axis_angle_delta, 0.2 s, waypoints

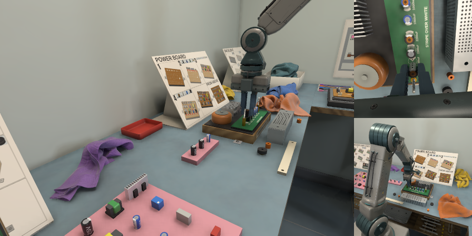R 495 5 884, 1 0 -100, -100 0 -1, 15. Base. Camera 309 660 1105, 56 -76 -35, -81 -58 -4

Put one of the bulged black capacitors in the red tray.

position: 1.1 1.8 5.8; rotation: 0.84 0.33 -0.44 0.2; gripper: 1.0
base: 0.0 0.0 0.0
